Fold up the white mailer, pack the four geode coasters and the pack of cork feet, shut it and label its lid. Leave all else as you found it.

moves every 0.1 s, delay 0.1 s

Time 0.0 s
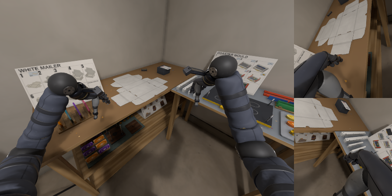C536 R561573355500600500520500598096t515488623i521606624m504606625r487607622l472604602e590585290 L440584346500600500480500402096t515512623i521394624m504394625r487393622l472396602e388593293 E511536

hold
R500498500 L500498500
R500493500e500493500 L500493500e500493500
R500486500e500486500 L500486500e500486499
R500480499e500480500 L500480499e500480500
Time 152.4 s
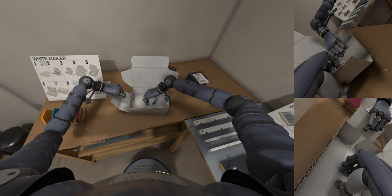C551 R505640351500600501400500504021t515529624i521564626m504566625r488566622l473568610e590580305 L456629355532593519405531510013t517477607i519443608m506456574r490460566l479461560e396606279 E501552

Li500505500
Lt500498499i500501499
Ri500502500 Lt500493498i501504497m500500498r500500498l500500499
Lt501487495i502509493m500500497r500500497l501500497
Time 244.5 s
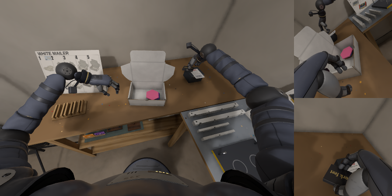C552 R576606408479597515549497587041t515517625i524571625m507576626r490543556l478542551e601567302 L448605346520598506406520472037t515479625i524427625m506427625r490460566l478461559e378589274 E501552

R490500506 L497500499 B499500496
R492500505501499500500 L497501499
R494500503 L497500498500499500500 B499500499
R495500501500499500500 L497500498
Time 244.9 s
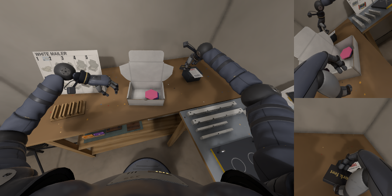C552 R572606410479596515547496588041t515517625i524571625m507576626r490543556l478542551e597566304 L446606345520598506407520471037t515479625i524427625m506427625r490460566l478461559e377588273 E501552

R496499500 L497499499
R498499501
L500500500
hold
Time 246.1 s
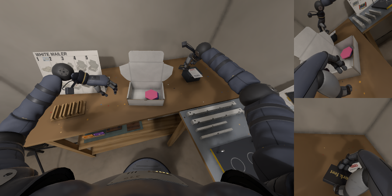C552 R570605411479597515547497588041t515517625i524571625m507576626r490543556l478542551e596567305 L445605345520598506407520470037t515479625i524427625m506427625r490460566l478461559e376589272 E501552

R500478499e500478500 L500478500e500478500
R500480499e500479500 L500480500e500479499
R500486500e500485500 L500486500e500485499
hold
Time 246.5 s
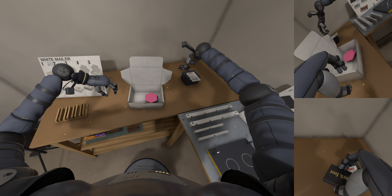C552 R570606411479596515547496588041t515517625i524571625m507576626r490543556l478542551e596566305 L445606345520598506407520470037t515479625i524427625m506427625r490460566l478461559e376588272 E501552

hold
R497505473500493500500
R495509446500487500500
R496512433500484500500e549508456
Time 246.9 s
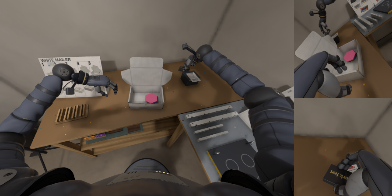C552 R569608399478597513538496592041t515517625i524571625m507576626r490543556l478542551e606569297 L445606345520598506407521470037t515479625i524427625m506427625r490460566l478461559e377588272 E501552

R493510435500483501500e541502458
R485512443499483501500e530501465
R475512453499483500500
R464512465499483500500
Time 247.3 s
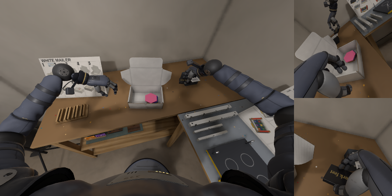C552 R562613375475597508515496599041t515517625i524571625m507576626r490543556l478542551e619570282 L445605345520598506407521470037t515479625i524427625m506427625r490460566l478461559e376588273 E501552

R454511476499483501500
R445510487499483501500
R438509495500483500500
R434510499500484500500e469509530
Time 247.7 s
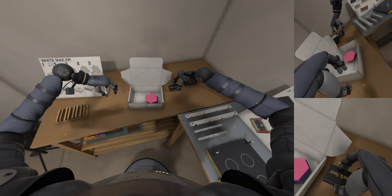C552 R543617369474596501493497600041t515517625i524571625m507576626r490543556l478542551e616573285 L445605345520598506407520470037t515479625i524427625m506427625r490460566l478461559e376588273 E501552

R435511500500484500500
R442514499500487500500
R451521499500491500500
R461528500500495501500
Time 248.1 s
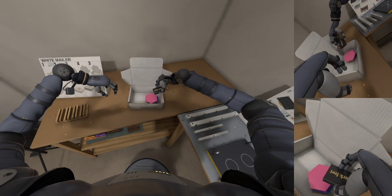C552 R515624368475597495471497596041t515517625i524571625m507576626r490543556l478542551e599580298 L445606345520598506407520470037t515479625i524427625m506427625r490460566l478461559e376588272 E501552

R470530500500498501500
R484520500
R495507500
R500500500
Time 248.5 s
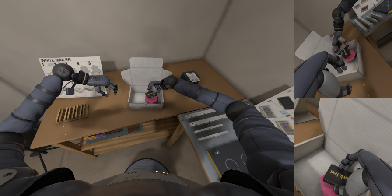C552 R506633368474597494469497595041t515517625i524571625m507576626r490543556l478542551e592585300 L445606345520598506407520470037t515479625i524427625m506427625r490460566l478461559e376588272 E501552

hold
hold
hold
R501500500
R501500501
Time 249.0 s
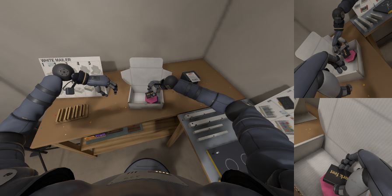C552 R506633369474596495469497595041t515517625i524571625m507576626r490543556l478542551e592585300 L445606345520598506407520470037t515479625i524427625m506427625r490460566l478461559e376588272 E501552

hold
R500500500
hold
hold
R500509500
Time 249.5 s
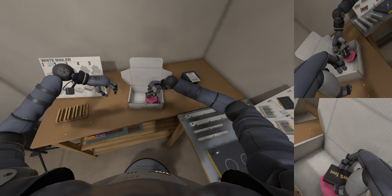C552 R506633369474596495469497595041t515517625i524571625m507576626r490543556l478542551e592585300 L445606345520598506407520470037t515479625i524427625m506427625r490460566l478461559e376588272 E501552

R501519500
R500524499e497507498
R500522500
R500513500
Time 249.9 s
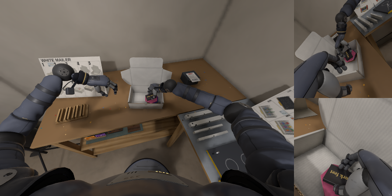C552 R506641369474596495469497595042t515517625i524571625m507576626r490543556l478542551e591587299 L445606345520598506407520470037t515479625i524427625m506427625r490460566l478461559e376588272 E501552

Rt501519496i499492498m499489498
hold
R501507499499500499500i499495499
hold
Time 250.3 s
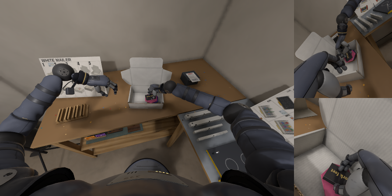C552 R506641369473596496469495595035t516519624i523563623m506575625r490543556l478542551e591588300 L445605345520598506407521470037t515479625i524427625m506427625r490460566l478461559e376588273 E501552

hold
Rt500513498m500491498
Rt500504500m500497500
Rt500499500m500501500
Rt500498500i500502500m500502500
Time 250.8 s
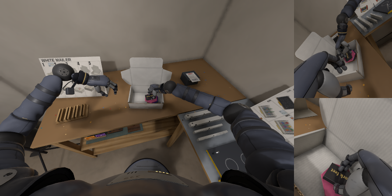C552 R506641369474596497469495595036t516518625i523563624m507575625r490543556l478542551e591588300 L445605345520598506407521470037t515479625i524427625m506427625r490460566l478461559e376588273 E501552

Rt500497499i500504500m500504500
Rt500497500i500506501m500505501
Rt499490500i500522502m500512500r500498504l501498503
Rt499493500i501527502m500508500r500499504l500499503
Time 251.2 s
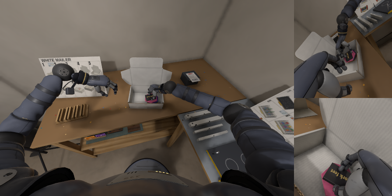C552 R506641369474596496469495595041t516515624i523564623m507579625r490543556l478542551e591588299 L445605345520598506407521470037t515479625i524427625m506427625r490460566l478461559e376588273 E501552

Ri501528501m500503500r500498507l501498505
Ri500520499l500499503
Ri500504500r500500504
R500499500i500493501r500500502l500500502
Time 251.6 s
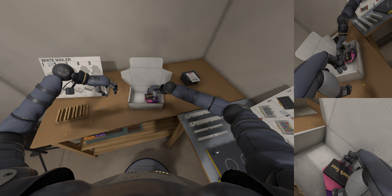C552 R506643368474596495469496595067t515508624i523596624m507586625r490540563l478539556e591589299 L445606345520598506407520470037t515479625i524427625m506427625r490460566l478461559e376588272 E501552

Ri500490501r500500502
Rr500500502
Rl501500502
hold
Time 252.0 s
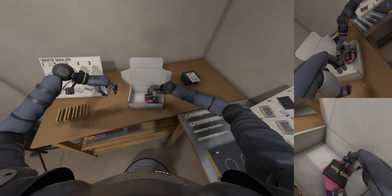C552 R506643369474597495469497595063t515508624i523586625m507585625r490540565l478539558e591589299 L445605345520598506407521470037t515479625i524427625m506427625r490460566l478461559e376588273 E501552

hold
R500484500t500505500i500495500m500496500 L496496513494490495500
R500468500t500513500i500487500m500488500 L491493527488479490500
R500460501500501500500i500488500m500488500 L489492533485475487500
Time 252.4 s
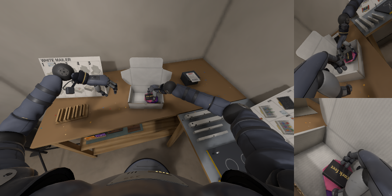C552 R506640369474597495469497595060t515509624i523584625m507584625r490541566l479539559e591588299 L445605347522597504409522464037t515479625i524427625m506427625r490460566l478461559e376588273 E501552

R500459501499502500500t500507500i500497500m500497500r500500499 L489493532485475487500
R501453501499504500500t500500501i500498500m500498500r500499500e504478509 L490492532485475488500
R501449501499506500500t500503500i500497500m500497500 L490492531485475488500
R501444503499508500500t501516497i499490499m499490498r500500498l500500498 L491492531486475488500
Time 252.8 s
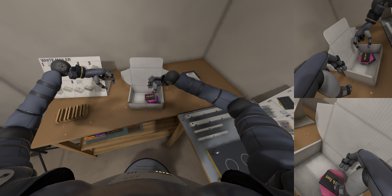C552 R507622369474596495472497596041t515519624i523575625m507575625r490540566l479539559e593580302 L441601361540591493434524429037t515479625i524427625m506427625r490460566l478461559e379588277 E501552

R501440504499510500500t500505499i500499500m500498500r500501500l500499500 L490493531486475488500
R501438505499511499500t500497500m500502500r500500501l500500501 L489493531486475488500
R501439505498511499500m500504501r500500501e490466514 L491494530486476488500
R500441507499510500500e488466513 L496495531487478490500
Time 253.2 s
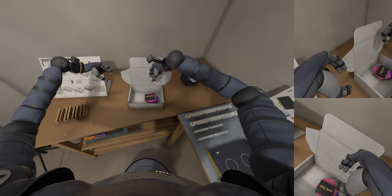C552 R507593371474597498488498599032t515524624i523571625m506571625r490540566l479539560e591565309 L437597376561579493473512404037t515479625i524427625m506427625r490460566l478461559e383587283 E501552

R498445511499510500500e483467513 L505498532489481491500
R493458523499508500500 L523504533493488494500
R486471536499505500500 L537509532497494498500
R480483547 L529507521
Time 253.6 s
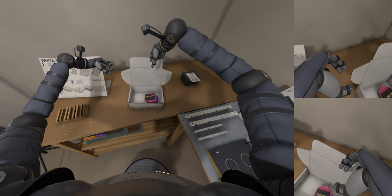C552 R506574377474596501501500600035t515522624i523572625m506572625r490540566l479539560e584556313 L441597388571571497496500400037t515479625i524427625m506427625r490460566l478461559e389587291 E501552

R478491550
R484496532501500499500 L500500500
R493498510
hold
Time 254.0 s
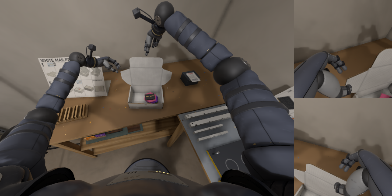C552 R498569394474597499502502600035t515522624i523572625m506572625r490540566l479539560e567549318 L448599393571571498498500400037t515479625i524427625m506427625r490460566l478461559e395588295 E501552

hold
hold
hold
R497501500
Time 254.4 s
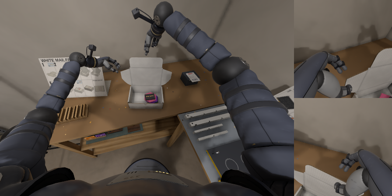C552 R498569395474597500502500600035t515522624i523572625m506572625r490540566l479539560e566549318 L448598393571571498498500400037t515479625i524427625m506427625r490460566l478461559e394588295 E501552

hold
R500500500
hold
hold
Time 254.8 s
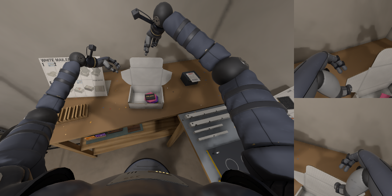C552 R498569395474597500502500600035t515522624i523572625m506572625r490540566l479539560e566549318 L448599393571571498498500400037t515479625i524427625m506427625r490460566l478461559e394588295 E501552

hold
R499512499 L507508500
R499525498 L516517500
R500531497 L521521500
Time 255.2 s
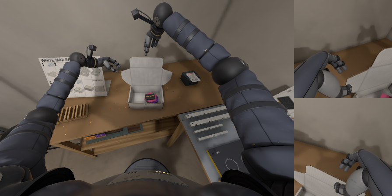C552 R498571395474597500502500600035t515522624i523572625m506572625r490540566l479539560e567550318 L449600394571571499498500400037t515479625i524427625m506427625r490460566l478461559e395588295 E501552

R500527498e508513497 L519519500
R500517498 L511512499
R499505499
L500500499
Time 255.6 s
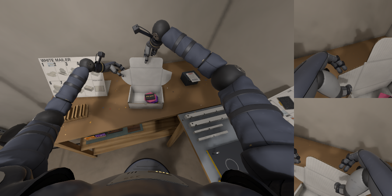C552 R497582394474597500502500600035t515522624i523572625m506572625r490540566l479539560e568556317 L456607393571571498498500400037t515479625i524427625m506427625r490460566l478461559e398592295 E501552

hold
hold
hold
R501499500 L501499500
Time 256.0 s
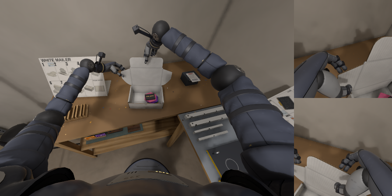C552 R497582394474597500502500600035t515522624i523572625m506572625r490540566l479539560e568556317 L456607393571571498498500400037t515479625i524427625m506427625r490460566l478461559e398592295 E501552

R502499499 L502499500
hold
hold
hold
